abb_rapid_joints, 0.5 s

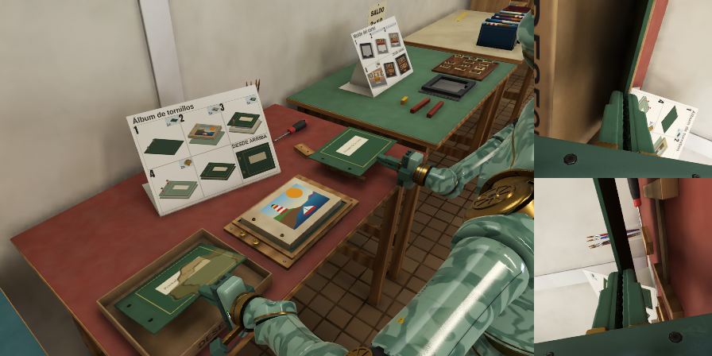R joints 33 57 -76 116 -41 -79 46, 495 -260 880, 100 1 3, 3 -2 -100, 3. L joints 53 85 -83 109 -31 -34 44, 525 462 892, 93 0 -36, 36 0 93, 3. Torso joints 299. Base. Camera 61 764 1554, 55 -61 -57, -75 -66 -3
T_ROB_R: MoveAbsJ [32.6,57.2,-76.3,115.5,-41.5,-78.6,46.0], vmax, fine, tool0;
T_ROB_R: g_MoveTo 3.4;
T_ROB_L: MoveAbsJ [53.0,85.0,-83.4,108.8,-30.9,-34.3,43.9], vmax, fine, tool0;
T_ROB_L: g_MoveTo 3.5;
Set_torso [299.1];
Set_base [0.0,0.0,0.0];

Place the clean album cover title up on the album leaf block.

T_ROB_R: MoveAbsJ [32.5,57.0,-76.4,115.1,-42.0,-78.6,46.3], vmax, fine, tool0;
T_ROB_R: g_MoveTo 0.0;
T_ROB_L: MoveAbsJ [71.0,81.9,-93.5,104.5,36.5,-28.9,-19.2], vmax, fine, tool0;
T_ROB_L: g_MoveTo 18.1;
Set_torso [300.3];
Set_base [0.0,0.1,0.0];
